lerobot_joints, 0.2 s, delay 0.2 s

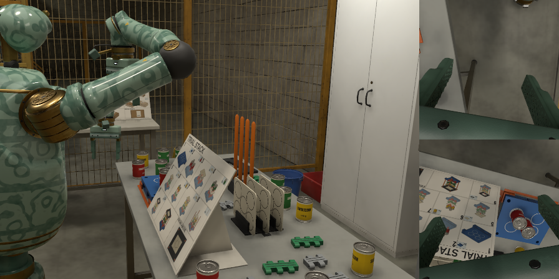R joints 123 36 -78 118 -103 130 -139, 325 -126 397, 0 0 -100, 0 100 0, 110. L joints 89 46 -92 102 122 -101 132, 456 208 125, -9 -7 -99, -70 71 2, 82. Torso joints 363. Base. Camera -359 -1138 563, 70 67 -23, 69 -72 1
{"right_j1.pos": 123.3, "right_j2.pos": 35.9, "right_j3.pos": -77.6, "right_j4.pos": 117.7, "right_j5.pos": -102.9, "right_j6.pos": 129.8, "right_j7.pos": -138.5, "right_grip.pos": 100, "left_j1.pos": 88.9, "left_j2.pos": 45.8, "left_j3.pos": -91.9, "left_j4.pos": 102.0, "left_j5.pos": 121.9, "left_j6.pos": -101.3, "left_j7.pos": 132.0, "left_grip.pos": 75, "t1.pos": 362.9, "forward.pos": 0.0, "left.pos": 0.0, "turn_left.pos": 0.0}

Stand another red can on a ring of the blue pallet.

{"right_j1.pos": 123.3, "right_j2.pos": 35.9, "right_j3.pos": -77.5, "right_j4.pos": 117.7, "right_j5.pos": -102.9, "right_j6.pos": 129.8, "right_j7.pos": -138.5, "right_grip.pos": 100, "left_j1.pos": 89.5, "left_j2.pos": 31.9, "left_j3.pos": -91.8, "left_j4.pos": 76.0, "left_j5.pos": 118.7, "left_j6.pos": -101.0, "left_j7.pos": 131.1, "left_grip.pos": 75, "t1.pos": 363.0, "forward.pos": -0.1, "left.pos": 0.0, "turn_left.pos": 0.0}
